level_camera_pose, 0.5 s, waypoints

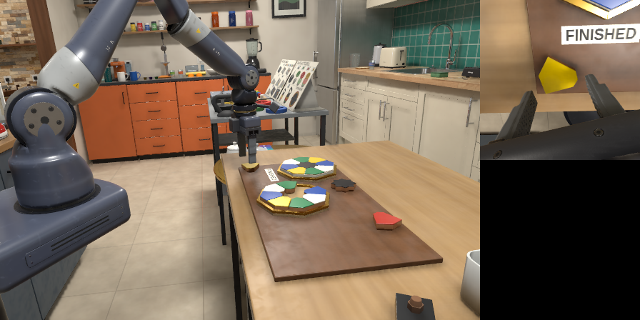R 6 292 952, 0 100 0, 37 0 -93, 64. Base. Camera 348, -2 30 95, 100 5 0
R501573488500600500537500407064 B500500500

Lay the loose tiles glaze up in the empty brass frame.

R502579488500600500537500407024
